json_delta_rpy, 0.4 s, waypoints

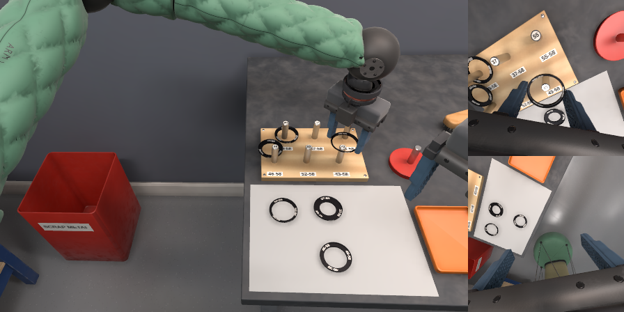R 640 -49 1109, 0 0 -100, 0 -100 0, 110. L 820 217 909, 0 0 -100, 14 -99 0, 59. Camera 341 -50 1441, 37 54 -75, 80 -60 -4

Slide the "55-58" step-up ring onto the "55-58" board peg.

{"right": {"position": {"x": -0.3, "y": -0.1, "z": 0.2}, "rotation": {"roll": 0.0, "pitch": -0.1, "yaw": 0.0}}, "left": {"position": {"x": 45.3, "y": 27.2, "z": 8.9}, "rotation": {"roll": 0.0, "pitch": -0.1, "yaw": 2.3}, "grip": 0.50}}
